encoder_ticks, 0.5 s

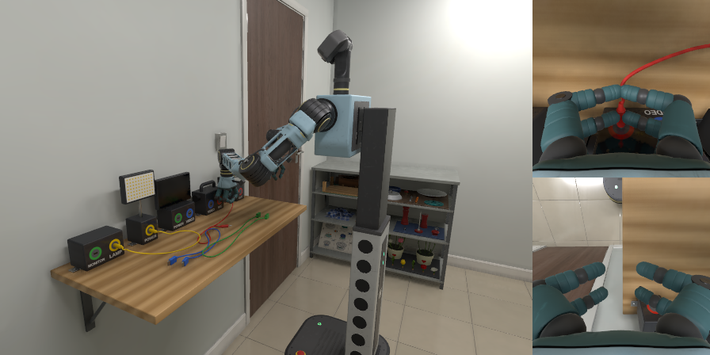R joints 80 35 -99 112 -104 79 168, 392 -82 102, 0 0 -100, -2 100 0, 33, tips 19 -25 109, 19 24 109, -19 25 109, -19 -25 109. L joints 37 29 -47 86 -135 95 129, 490 181 32, 0 0 -100, -3 100 0, 0, tips 19 5 109, 19 -6 109, -19 -9 107, -19 9 107. Torso joints 847. Base. Camera -340 1280 472, 48 -85 -22, -87 -50 0
2953,2442,917,3319,862,2947,3958,33,19,-25,109,19,24,109,-19,25,109,-19,-25,109,2467,2376,1517,3032,508,3129,3516,0,19,5,109,19,-6,109,-19,-9,107,-19,9,107,847,0,0,2048

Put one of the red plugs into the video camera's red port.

2952,2439,917,3308,866,2946,3950,33,19,-25,110,19,25,109,-19,25,109,-19,-26,109,2496,2351,1513,2971,508,3120,3491,0,19,-13,90,19,18,79,-19,13,82,-19,-13,83,847,0,0,2048
